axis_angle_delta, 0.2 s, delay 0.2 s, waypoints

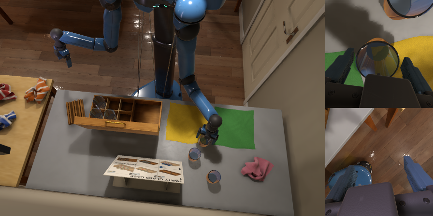R 325 -550 1001, 24 -6 -97, -24 -97 0, 93. L 355 533 904, 21 1 -98, 4 -100 -1, 94. Base. Camera 797 452 2255, -35 -18 -92, -46 89 0

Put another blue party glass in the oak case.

right position: 0.1 0.0 0.0; rotation: 0.32 0.50 0.80 0.6
left position: 0.2 0.0 -0.8; rotation: 0.77 -0.53 0.35 0.1; gripper: 5.4
base: 0.0 0.0 -0.1
